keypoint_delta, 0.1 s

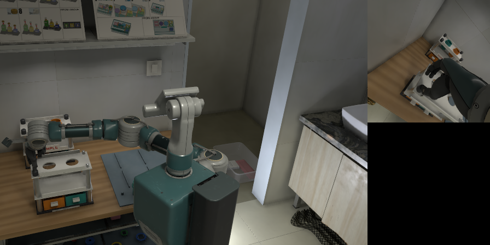R -520 866 1197, -1 100 0, -51 0 86, 33, tips 17 24 124, 23 72 125, 6 71 126, -10 40 66, -21 39 59. Base. Camera 1092, 4 47 88, 100 -7 0

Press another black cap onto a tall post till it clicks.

R500511500505501499500500507t497498501i500500500m500500500r500500500l500500500 B500500500
